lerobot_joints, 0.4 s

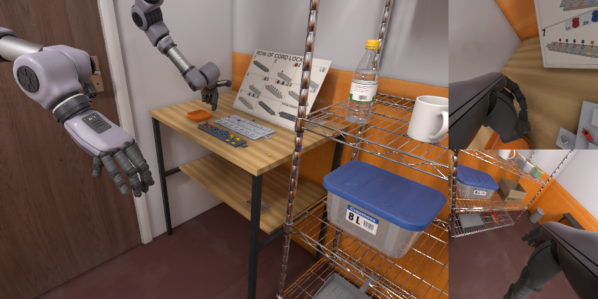R joints -58 0 137 0 -42 0, 167 -270 969, 0 0 -100, 100 0 0, 96, tips 15 -12 123, 26 105 124, 5 106 125, -16 106 122, -40 102 103. L joints -48 27 91 -11 -66 137, 30 544 822, 0 1 -100, 39 -92 -1, 0, tips 16 -38 108, 21 -51 110, 5 -44 67, -12 -41 60, -27 -39 54. Torso joints 638. Base. Camera 524 -649 1273, -31 83 -45, 94 34 -1
{"right_j1.pos": -57.9, "right_j2.pos": 0.0, "right_j3.pos": 137.1, "right_j4.pos": 0.0, "right_j5.pos": -42.3, "right_j6.pos": 0.0, "right_grip.pos": 100, "right_thumb_x.pos": 15.0, "right_thumb_y.pos": -12.1, "right_thumb_z.pos": 123.1, "right_index_x.pos": 25.9, "right_index_y.pos": 105.4, "right_index_z.pos": 124.4, "right_middle_x.pos": 5.0, "right_middle_y.pos": 106.4, "right_middle_z.pos": 125.3, "right_ring_x.pos": -16.1, "right_ring_y.pos": 106.2, "right_ring_z.pos": 121.7, "right_little_x.pos": -39.7, "right_little_y.pos": 102.0, "right_little_z.pos": 103.2, "left_j1.pos": -47.5, "left_j2.pos": 27.2, "left_j3.pos": 91.3, "left_j4.pos": -11.1, "left_j5.pos": -65.9, "left_j6.pos": 136.7, "left_grip.pos": 0, "left_thumb_x.pos": 15.8, "left_thumb_y.pos": -37.9, "left_thumb_z.pos": 108.2, "left_index_x.pos": 21.2, "left_index_y.pos": -51.3, "left_index_z.pos": 109.7, "left_middle_x.pos": 5.0, "left_middle_y.pos": -43.7, "left_middle_z.pos": 66.9, "left_ring_x.pos": -11.5, "left_ring_y.pos": -41.2, "left_ring_z.pos": 59.8, "left_little_x.pos": -27.3, "left_little_y.pos": -38.5, "left_little_z.pos": 54.3, "t1.pos": 638.1, "forward.pos": 0.0, "left.pos": 0.0, "turn_left.pos": 0.0}

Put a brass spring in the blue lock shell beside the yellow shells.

{"right_j1.pos": -57.9, "right_j2.pos": -0.1, "right_j3.pos": 137.1, "right_j4.pos": 0.0, "right_j5.pos": -42.3, "right_j6.pos": 0.0, "right_grip.pos": 100, "right_thumb_x.pos": 15.0, "right_thumb_y.pos": -12.0, "right_thumb_z.pos": 123.1, "right_index_x.pos": 25.9, "right_index_y.pos": 105.4, "right_index_z.pos": 124.4, "right_middle_x.pos": 5.0, "right_middle_y.pos": 106.3, "right_middle_z.pos": 125.3, "right_ring_x.pos": -16.1, "right_ring_y.pos": 106.2, "right_ring_z.pos": 121.8, "right_little_x.pos": -39.7, "right_little_y.pos": 102.0, "right_little_z.pos": 103.2, "left_j1.pos": -51.4, "left_j2.pos": 25.0, "left_j3.pos": 96.3, "left_j4.pos": -21.0, "left_j5.pos": -61.0, "left_j6.pos": 128.7, "left_grip.pos": 0, "left_thumb_x.pos": 16.5, "left_thumb_y.pos": -41.7, "left_thumb_z.pos": 106.3, "left_index_x.pos": 21.3, "left_index_y.pos": -47.6, "left_index_z.pos": 107.6, "left_middle_x.pos": 5.0, "left_middle_y.pos": -43.7, "left_middle_z.pos": 66.8, "left_ring_x.pos": -11.4, "left_ring_y.pos": -41.2, "left_ring_z.pos": 59.7, "left_little_x.pos": -27.1, "left_little_y.pos": -38.6, "left_little_z.pos": 54.2, "t1.pos": 638.1, "forward.pos": 0.0, "left.pos": 0.0, "turn_left.pos": 0.0}
